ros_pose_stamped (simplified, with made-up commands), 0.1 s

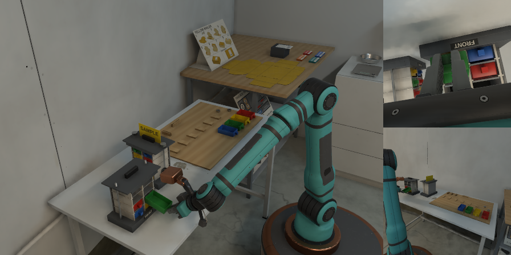R 666 330 65, 74 -28 -61, 36 93 0, 13. Base. Camera 350 1400 1045, 18 -86 -48, -98 -20 -2
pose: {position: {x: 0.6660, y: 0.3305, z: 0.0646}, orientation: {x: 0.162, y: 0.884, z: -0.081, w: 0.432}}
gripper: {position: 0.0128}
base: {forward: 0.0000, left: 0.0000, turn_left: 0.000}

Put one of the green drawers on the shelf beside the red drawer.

pose: {position: {x: 0.6715, y: 0.3283, z: 0.0707}, orientation: {x: 0.163, y: 0.895, z: -0.078, w: 0.408}}
gripper: {position: 0.0000}
base: {forward: -0.0001, left: 0.0000, turn_left: 0.000}
